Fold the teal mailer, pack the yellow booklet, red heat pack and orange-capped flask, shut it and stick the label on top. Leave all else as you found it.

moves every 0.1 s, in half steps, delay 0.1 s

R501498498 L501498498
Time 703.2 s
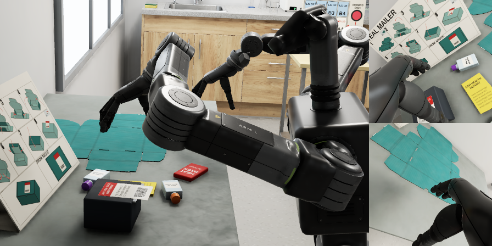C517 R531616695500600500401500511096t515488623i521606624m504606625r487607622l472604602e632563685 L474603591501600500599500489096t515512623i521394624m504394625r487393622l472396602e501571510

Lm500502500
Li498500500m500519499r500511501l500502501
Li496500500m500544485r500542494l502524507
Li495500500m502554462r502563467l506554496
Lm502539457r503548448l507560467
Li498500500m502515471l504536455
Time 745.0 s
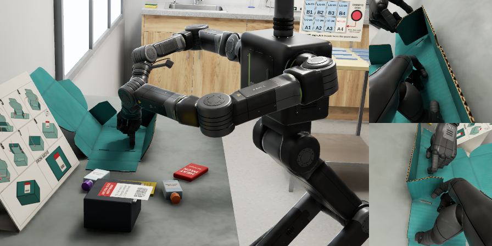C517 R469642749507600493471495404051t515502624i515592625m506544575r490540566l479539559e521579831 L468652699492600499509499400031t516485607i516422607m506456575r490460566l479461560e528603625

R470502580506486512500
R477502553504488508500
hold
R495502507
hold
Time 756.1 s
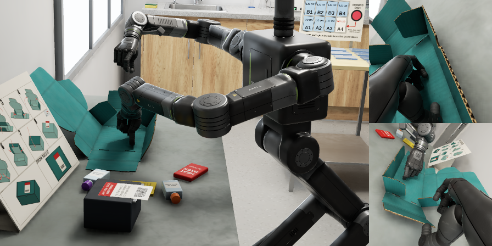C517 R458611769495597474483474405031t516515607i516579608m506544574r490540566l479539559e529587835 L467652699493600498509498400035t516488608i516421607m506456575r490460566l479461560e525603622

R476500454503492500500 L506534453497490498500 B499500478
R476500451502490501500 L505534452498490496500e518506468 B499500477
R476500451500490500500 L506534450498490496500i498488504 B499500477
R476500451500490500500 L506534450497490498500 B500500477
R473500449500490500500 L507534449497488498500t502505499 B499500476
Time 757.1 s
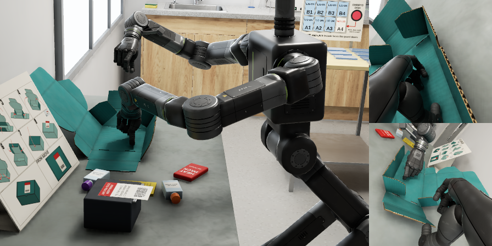C517 R458611768496597475482474405031t516515607i516579608m506544574r490540566l479539559e525604828 L467651699492600498509499400036t516489608i516420608m506456575r490460566l479461560e518603616

R478500452500490500500 L506534450496490495500 B500500477
R476500454500492500500 L508534451498490496500i499491504 B500500478
R477500457500492500500 L505534455497490498500 B499500480
R479500460502492501500 L506534457497490498500 B499500481
R482498463502492501500 L505534459497492498500e517504473 B499500482
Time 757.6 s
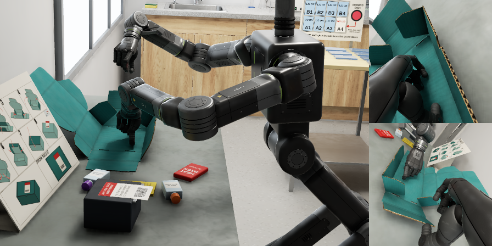C517 R458611769496597475482474405031t516515607i516579608m506544574r490540566l479539559e526605825 L467651699492600498509499400036t516489608i516420608m506456575r490460566l479461560e516603614

R483500466500492500500 L506534460497492498500i498492504 B499500483
R484500467500494500500 L506534465495494497500 B500500485
R485500472500494500500 L506534467495494497500 B500500487
R486500475 L505534472 B500500489
R488500479500496500500 L504534473497496498500t501504499 B499500491
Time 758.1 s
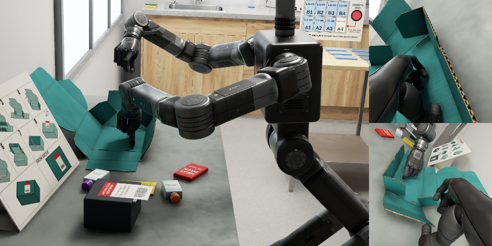C517 R458611769495597475482474405031t516515607i516579608m506544574r490540566l479539559e526605823 L467651699492600498509498400036t516490608i516421608m506456575r490460566l479461560e513601612

R492500484 L503534478 B500500493
R494500488500498500500 L504534481 B500500495
L503534485496498495500i499492503 B500500497
R495500494
hold
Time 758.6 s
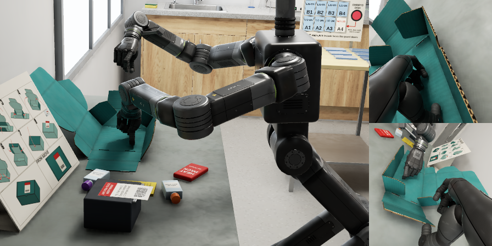C517 R458611769495597475482474405031t516515607i516579608m506544574r490540566l479539559e526605822 L467651699492600498509499400036t516490608i516421608m506456575r490460566l479461560e513601612

L504534491497500498500
Li499493503
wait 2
Ri500500501
Rt501497506i500505508m500500508
Rt502489514i502515515m499508528 Li499494503
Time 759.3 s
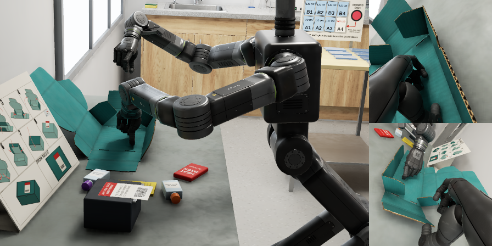C517 R458611769495597475482474405033t516514609i516581611m506543577r490540566l479539559e526605822 L467651699493600498509498400036t516489608i516421608m506456575r490460566l479461560e513601612

Rt501480515i504522514m499535545
Rt496478508i505519506m500556538
Rt500485502i503508501m501550519
Rt500494500i504503500m501526503
Rt500497500m501511500
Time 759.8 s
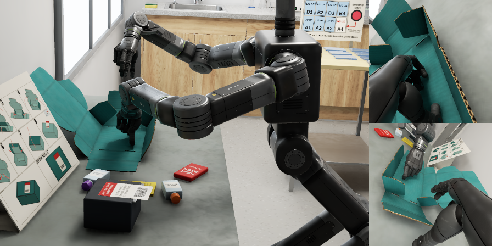C517 R458611769495597475482474405096t516489623i521606624m506602625r490540566l479539559e526605822 L467651699493600498509498400036t516490608i516421608m506456575r490460566l479461560e513601612

Li499495503
R499498494t499507501i501497501m500496500 L503532490t501508502i499491507
R500496476504502498500t500513502i500492501m500488500 L501520488t500514508i499482514
R505492452508506499500t500514501i500489500m500488500 L498506482498500499500t501518512i500482518
R509488418515512496500m500488500 L494494471500496497500t501516509i501486515
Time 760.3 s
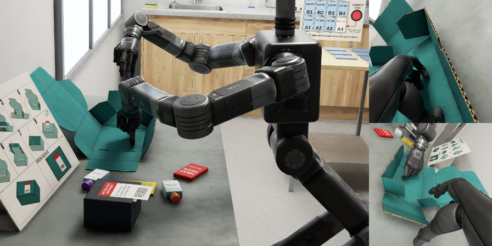C517 R458611765495597477481477405082t515498624i523595627m506595625r490540566l479539559e525605821 L467649699492600499509500400049t516502617i516421619m506456575r490460566l479461560e513601611

R511486395518514496500t500505500i501496498m500488500 L488488455498490496500t500499506i500488508
R510492382519514494500i500494499m500489500 L480490432499480492500t500491504i499491501
R509500384519514494500t500502498i500490500m500495500 L476484409501470488500i499498500
R508512385516512494500t500508499i500495500m500498500 L482482394505464486500i499500499
R507526387515508496500t500504500i500495500m500499500 L486484392505462486500t499499501e548484443
